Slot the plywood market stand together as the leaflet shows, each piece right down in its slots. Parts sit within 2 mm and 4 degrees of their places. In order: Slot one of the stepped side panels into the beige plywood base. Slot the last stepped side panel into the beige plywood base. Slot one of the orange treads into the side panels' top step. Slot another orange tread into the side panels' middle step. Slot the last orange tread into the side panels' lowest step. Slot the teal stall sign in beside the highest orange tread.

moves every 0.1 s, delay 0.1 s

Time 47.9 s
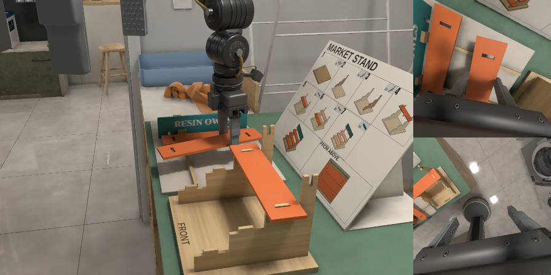C525 R482518321500600500485500401110e436437280 L512601462505600500542498409055e480498504

L480471465500479497500
L477473460499479497500
L477474457499479497500
L479478456498478496500
L482483456498478497500e516487462
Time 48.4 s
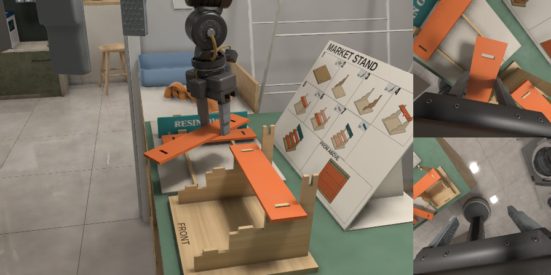C525 R482518321500600500485500401110e436437280 L502588444511599502570494429055e485493495

L485489457498478497500e516483456
L489494458498478497500e515487453
L493500460498479496500e513497455
L496504461497479496500e511503455
L500509463496479496500e508500454
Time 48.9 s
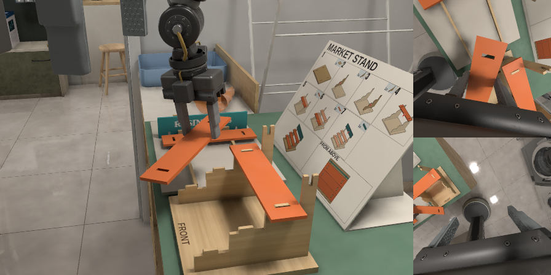C525 R482518321500600500485500401110e436436279 L497585424516599503590487459055e492489473

L503512465496479496500e506502458
L505513470496478496500e504507463
L507511474496479496500e503511469
L508513480496479495500
L511512485496480495500
